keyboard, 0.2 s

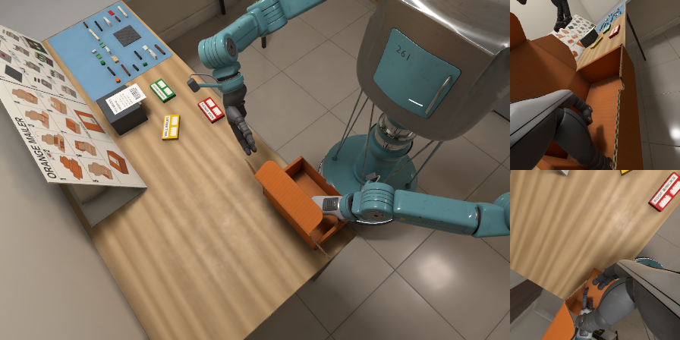R -50 667 403, 44 27 -86, -11 96 24, 64, tips 16 11 126, 21 91 127, 4 90 125. L 132 879 291, -2 100 1, 98 2 -19, 75, tips 14 14 122, 21 -42 63, 7 -112 123. Base. Camera 892, -5 89 45, 100 6 0

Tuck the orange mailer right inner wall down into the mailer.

R> a5 f14 w32 i1 q2 j6 z17 thumb -1 -21 -1 index 1 10 -2 middle 0 8 0 L> a12 s9 q1 x4
